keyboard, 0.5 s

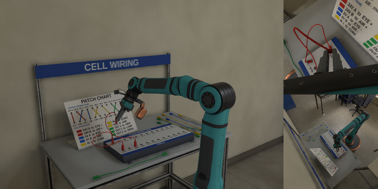R -149 506 1481, -52 85 -10, -20 0 98, 11. Camera 694, 0 24 97, 100 2 0

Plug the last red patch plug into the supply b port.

> d6 f64 w5 e2 j1 x11
